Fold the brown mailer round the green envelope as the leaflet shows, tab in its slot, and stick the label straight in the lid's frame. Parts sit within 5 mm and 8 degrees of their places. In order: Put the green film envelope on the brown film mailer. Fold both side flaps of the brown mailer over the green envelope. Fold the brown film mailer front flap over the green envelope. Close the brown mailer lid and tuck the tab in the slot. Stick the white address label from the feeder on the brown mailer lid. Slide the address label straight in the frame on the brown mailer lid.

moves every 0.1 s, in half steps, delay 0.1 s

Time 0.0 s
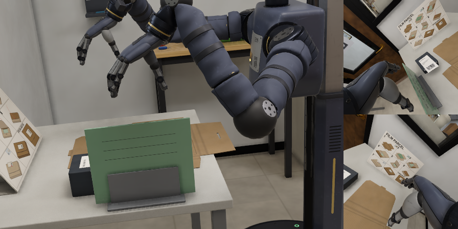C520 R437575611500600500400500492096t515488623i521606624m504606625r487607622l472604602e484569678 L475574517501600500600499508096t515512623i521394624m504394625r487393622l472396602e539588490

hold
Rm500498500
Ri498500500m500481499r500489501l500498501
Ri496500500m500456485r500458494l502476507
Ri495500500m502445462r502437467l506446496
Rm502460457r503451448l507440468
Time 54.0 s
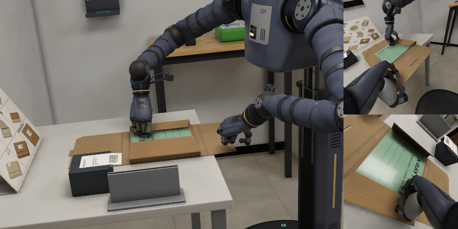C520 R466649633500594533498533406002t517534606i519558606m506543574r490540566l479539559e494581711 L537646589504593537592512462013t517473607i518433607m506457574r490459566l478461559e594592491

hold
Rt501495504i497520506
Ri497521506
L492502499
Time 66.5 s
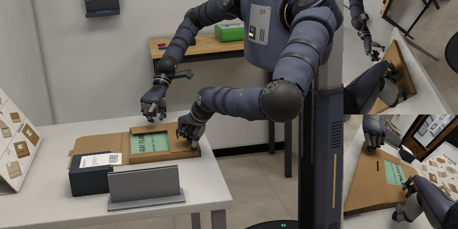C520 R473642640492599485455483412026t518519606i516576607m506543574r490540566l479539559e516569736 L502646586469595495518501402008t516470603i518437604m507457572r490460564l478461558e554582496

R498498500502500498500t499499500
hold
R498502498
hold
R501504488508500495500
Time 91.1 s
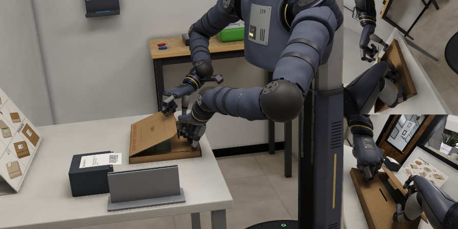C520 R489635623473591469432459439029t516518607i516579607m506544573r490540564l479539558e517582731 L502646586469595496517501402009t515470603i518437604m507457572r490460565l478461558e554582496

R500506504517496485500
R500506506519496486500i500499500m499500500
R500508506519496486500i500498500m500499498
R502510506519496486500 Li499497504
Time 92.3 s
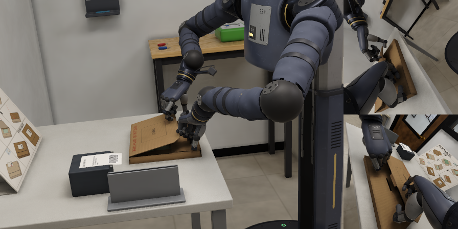C520 R492637626492599492432489428026t516518607i517574607m506543575r490541566l478539560e510580728 L502646586469595496517501402009t515470603i518437604m507457572r490460565l478461558e554582496

R494502498i499502501
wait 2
Ri500502500
hold
R496504500
R494516500498500502500
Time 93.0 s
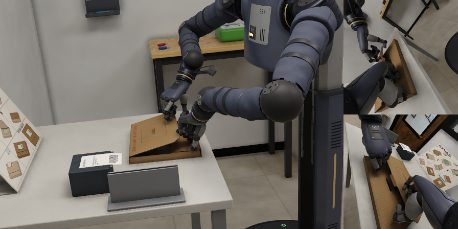C520 R491637626492599492432489428027t516518607i516577607m506543575r490541566l478539560e509580727 L502646586469595496517501402009t515470603i518437604m507457572r490460565l478461558e554582496

R490530501494502505500
R488530501494502505500
R486524501496502504500
R482514499
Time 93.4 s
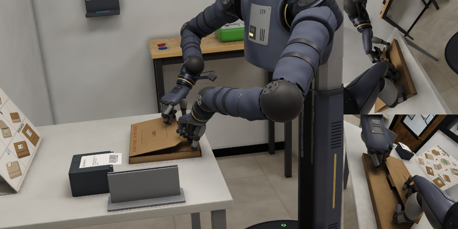C520 R489642626489599489431484429027t516518607i516577607m506543575r490541566l478539560e512582728 L502646586469595495517501402009t515470603i518437604m507457572r490460565l478461558e554582496

R478508498
Ri499500500
R492502499500500500500
Rt499500499
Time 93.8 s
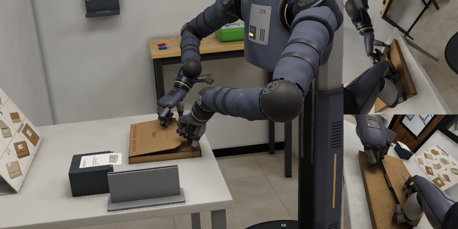C520 R487643626488599488431483429028t517517607i516577607m506543575r490541566l478539560e512582728 L502646586469595496517501402009t515470603i518437604m507457572r490460565l478461558e554582496

hold
Ri500499501
R494504500
R490504499
R490506499502500496500
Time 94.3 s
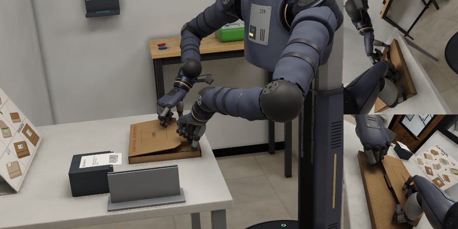C520 R487643626488598488431483429028t517517607i516576608m506543575r490541566l478539560e512582728 L502646586469595496518501402009t515470603i518437604m507457572r490460565l478461558e554582496

R494508500506500495500
R494510500509500493500t498501499e483498489
R494510498509500491500
R494510498511500489500
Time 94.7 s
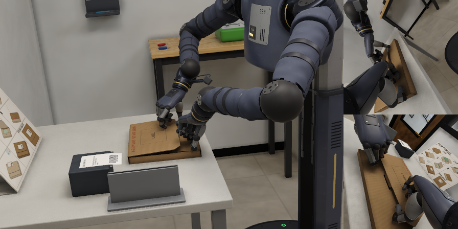C520 R486644626492599492431488429028t517517607i516577608m506543575r490541566l478539560e509581726 L502646586469595496518501402009t515470603i518437604m507457572r490460565l478461558e554582496

R496512498511500489500
R498510498511504489500
R502510498509510491500
R506508497507520493500
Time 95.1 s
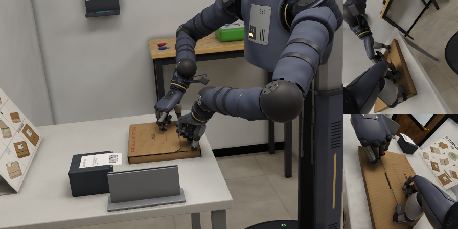C520 R486645626498600498429497430028t516517607i516576607m506543575r490541566l478539560e506582724 L502646586469595496518501402009t515470603i518437604m507457572r490460565l478461558e554582496

R508506495504528494500i499501502
R510506495502532496500t501501499
R511508493502532498500t501499500
R511508493502532498500
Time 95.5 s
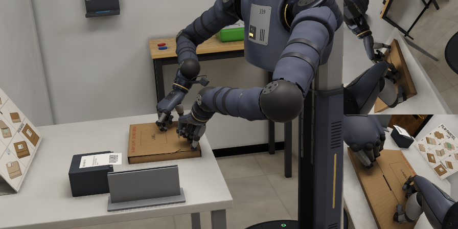C520 R488645625500600500417500445027t515518606i516577607m506543575r490541566l478539560e506588720 L502646586469595495518501402009t515470603i518437604m507457572r490460565l478461558e554582496

R511508493502530496500
R506508495502518496500
Rt501500500
hold
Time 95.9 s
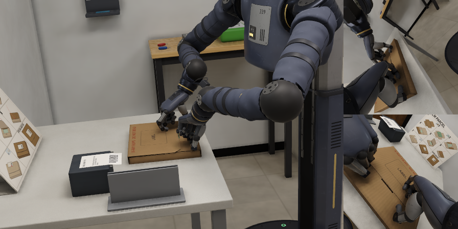C520 R490645624501600500407501463028t516518606i516578607m506543575r490541566l478539560e507595714 L502646586469595496517501402009t515470603i518437604m507457572r490460565l478461558e554582496

R502510500500500498500i500498502
hold
hold
R506504500 L499508490
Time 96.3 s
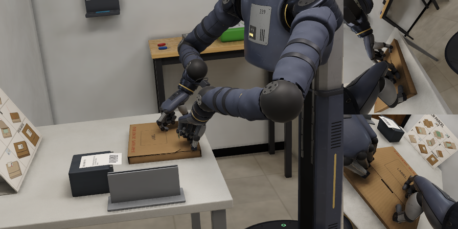C520 R490645624500600500407500463028t516518606i516577608m506543575r490541566l478539560e507595714 L502646586469595496518501402009t515470603i518437604m507457572r490460565l478461558e554582496

R510498501i500498501 L497486486
R508484503e492490499 L490470479
R506464504i500498500 L486458473i500499500m499500502r500500501l500500501
R499446508i500500499 L489458467t500501500
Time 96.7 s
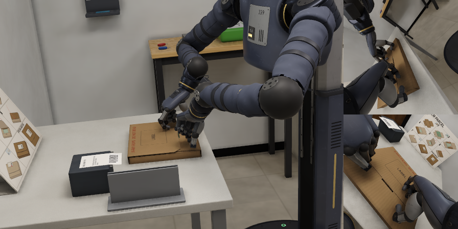C520 R491641625502600500407502463027t516518606i516575609m506543575r490541566l478539560e506593715 L500641582470595494518499402012t517472606i517434608m506457573r490460565l478461558e554577493

R495448510i500501499 L490468473
R498474504 L495486488e499478492
L498498498e496490500
R500502500
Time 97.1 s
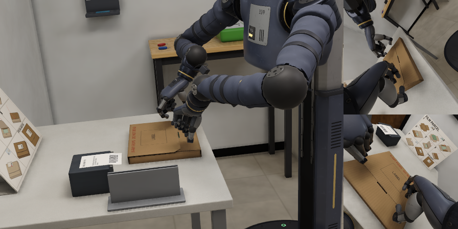C520 R491634626502600500407502463027t516518606i516576608m506543575r490541566l478539560e505591716 L499636578470595494518499402013t517473606i517433607m506457574r490460566l478461559e555572490

hold
R500500500 L500500500
R500494502 L500496498
R500488504 L500494496
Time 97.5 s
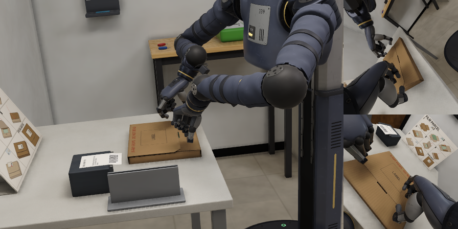C520 R490634626502600501407502463027t516518606i516576608m506543575r490541566l478539560e505590716 L499636578470595494518499402013t517473606i517433607m506457574r490460566l478461559e555572491

R500490504
hold
L500500500
hold
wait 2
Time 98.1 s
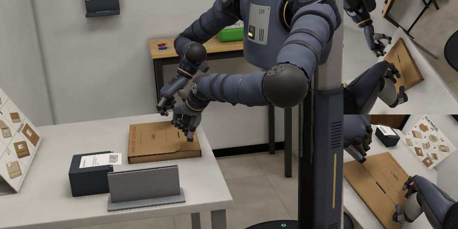C520 R490632626502600501407502463027t516518606i516576608m506543575r490541566l478539560e504590716 L499635578470595494518499402013t517473606i517433607m506457574r490460566l478461559e555572490

hold
R504498500 L504500500
L506500502
hold
L500500500
hold
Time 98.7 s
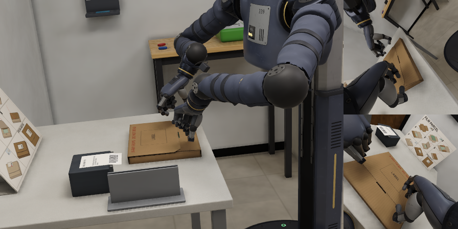C520 R491632626502600500407502463027t516518606i516576608m506543575r490541566l478539560e504590716 L500635578470595494518499402013t517473606i517433607m506457574r490460566l478461559e556572490

hold
Rt500499502i500502503m500500501
Rt502494510i501509512m499502515
Rt501484516i502520516m498514536
Rt499476514i504521512m499545546
Rt498479506i505514504m501559532
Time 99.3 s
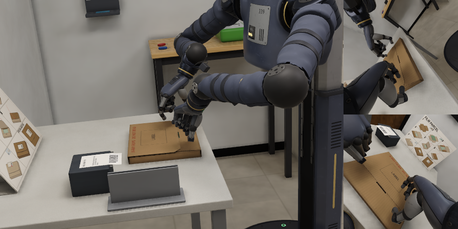C520 R491632626502600500407502463051t518506620i517593623m505550603r490541566l478539560e504590716 L500635578470595494518499402013t517473606i517433607m506457574r490460566l478461559e556572490

Rt499488501i505505501m502540514
Rt499494499i504504500m501523501
Ri502504499
hold
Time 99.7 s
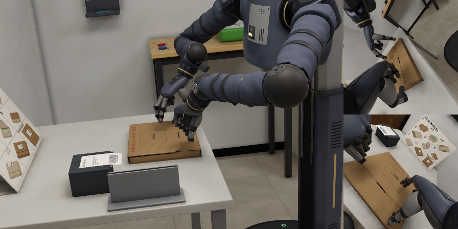C520 R491632626502600500407502463096t516488623i523604625m506603626r490541566l478539560e504590716 L500635578470595494518499402013t517473606i517433607m506457574r490460566l478461559e556572490

Rt500502501i500498501m500500499
R495498482500502506500t500510501i500487501m500490499 L502494480502492500500
R489496457497504514500t500512501i500485501m500488500 L504486452504480498500
R485494443497506516500t500513501i500489500m500487500 L505484436506474497500
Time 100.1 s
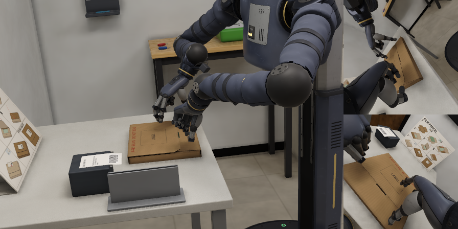C520 R489632622497600499407497464085t515495624i523593626m506597625r490541566l478539560e503594711 L500634573471595493525501403013t517473606i517433607m506457574r490460566l478461559e560570487

R483492440497506518500i500490499m500487500 L507484434506474495500
R483492440497506518500i500488500m500488500 L505482436504474494500
R483494442495506518500t499503498i500488500m500488500 L505482436504472494500
R485494443495504518500t500508499i500488500m500488500e487522437 L505484436504472494500
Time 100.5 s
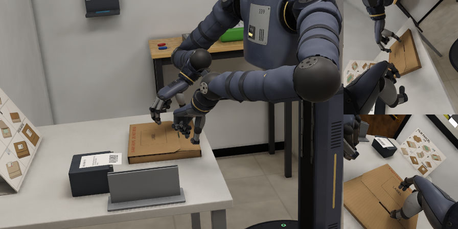C520 R485630610485599497406485468064t515504625i523581625m506584625r490541566l478539560e501600700 L501630560476597492542503409013t517473606i517433607m506457574r490460566l478461559e570567483

R485492441494504520500t500510500i500493500m500488500e487516437 L505484434504472494500
R485494441496506520500t500511500i500495500m500495500 L505482434506472495500
R485494441497506518500t500511500i500497500m500496500 L505482436506472497500
R483494442495506518500t500502500i500499500m500499500 L505484436504472496500
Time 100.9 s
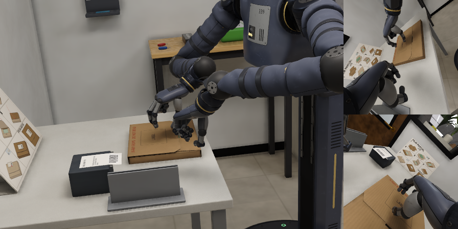C520 R481629597471596495408471473041t515516625i523572625m506572625r490541566l478539560e499605686 L502627546481598492561505421013t517473606i517433607m506457574r490460566l478461559e582562480

R483494442495506518500t500506499i500495499m500494499r500500499l500500499 L505484436504474494500
R483494440495506518500t500504500i500499500m500499500r500499500l501500500e497504440 L505482434504474494500
R483494440495506518500t500508499i500497500m500497499r500500499l501500500e495500439 L505482434504472494500
R485494443495504518500t500500501i500501500m500502500r500500501 L505484434506472495500
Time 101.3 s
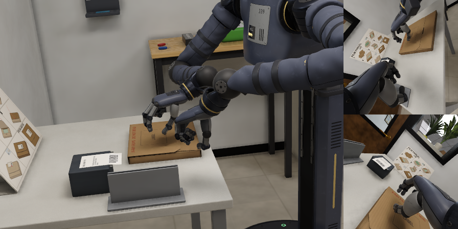C520 R476627582457590493412456479030t515523624i523569625m506568625r490540566l479539559e498607668 L504622529488599492578505438013t517473606i517433607m506457574r490460566l478461559e594556478

R485494443495504518500t500501500i500501500 L505484434506472497500
R483494440497506518500t500499500 L505482434504472496500
R483494440497506518500 L505482436504474494500
R483494440495506518500 L503482436504474494500
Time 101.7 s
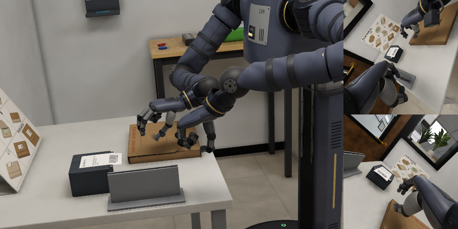C520 R472625569445583493418445484031t515524624i523569625m506570625r490540566l479539559e499607655 L505618515492600495590504456013t517473606i517433607m506457574r490460566l478461559e602553479

R483496442495506518500e507490442 L505484434504472494500
R483494442495504518500e507486442 L505484434504472494500
R483492442495504518500e511488441 L505482434504472496500
R485496441495506518500e515488439 L505482434504472496500
